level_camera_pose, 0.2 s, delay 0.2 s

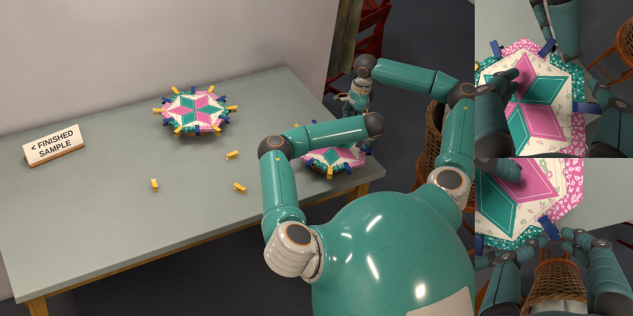R 436 1310 1630, 0 100 1, -25 -1 97, 20, tips 0 -19 145, 12 19 147, -12 18 146. L 422 1307 1556, -5 77 63, 97 18 -14, 108, tips 0 63 145, 12 -61 146, -12 -64 145. Base. Camera 2182, 3 67 74, 100 -5 0
R609828658500600501475499597020t500500500i500500500m500500500 L606827639495577563597518486108t500500500i500500500m500500500 B500500500

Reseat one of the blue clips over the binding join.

R609828658500600501475499597021m500499500 L604828639500579561599510487086t500484502i500513502m500515503
